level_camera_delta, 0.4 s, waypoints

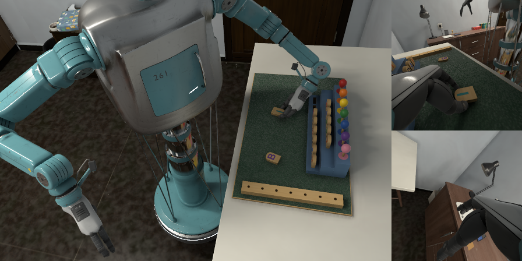R -365 850 356, 0 100 0, 53 0 -85, 96, tips 15 -12 123, 21 106 124, 4 106 125. L 230 1063 927, -52 84 17, 31 0 95, 20, tips 16 -22 124, 15 -71 126, 7 -43 74. Camera 1086, -9 77 63, 99 12 0

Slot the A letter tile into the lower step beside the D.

R500500500 L501482501498500500484t500487498i501513498m500500495
